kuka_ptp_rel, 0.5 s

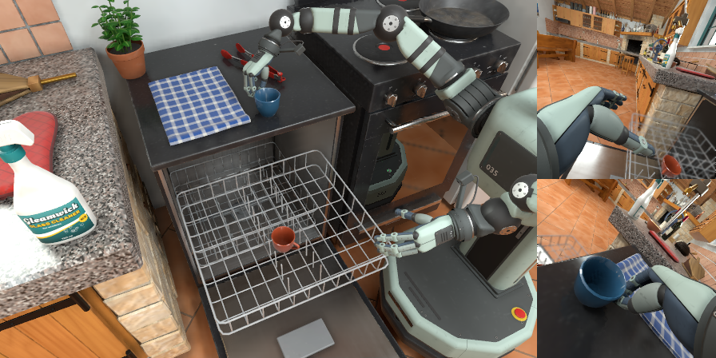R joints 145 43 -14 52 -31 -56 -24, 569 -501 891, 9 20 -98, 97 21 13, 0, tips 12 34 104, 18 43 104, 7 47 106, -9 36 47. L joints 138 26 59 138 52 50 67, 483 20 868, 47 -77 -43, -87 -48 -10, 81, tips 13 10 103, 18 -89 104, 3 -89 105, -11 -90 102. Torso joints 470. Camera 867 339 1500, -24 -63 -74, -92 39 -3

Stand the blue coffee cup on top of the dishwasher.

R: GRIP(28.4)
R: SET_thumb({thumb_x 0.6, thumb_y -14.9, thumb_z 0.2})
R: SET_index({index_x 1.1, index_y 16.6, index_z 1.2})
R: SET_middle({middle_x -0.7, middle_y 11.9, middle_z 0.3})
R: SET_ring({ring_x 0.0, ring_y -2.1, ring_z 6.7})
